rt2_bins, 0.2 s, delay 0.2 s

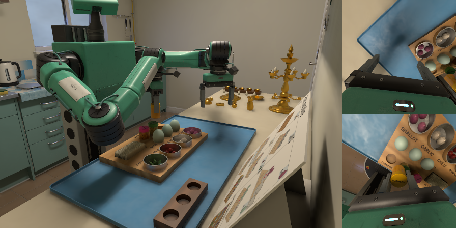R 389 -27 124, 0 -1 -100, 71 -71 1, 40. L 612 91 147, 0 0 -100, -71 -70 0, 110. Camera 908 -773 401, -49 82 -32, 86 51 -1

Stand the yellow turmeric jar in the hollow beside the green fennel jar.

0 128 133 108 128 128 128 173 128 128 128 128 128 128 0
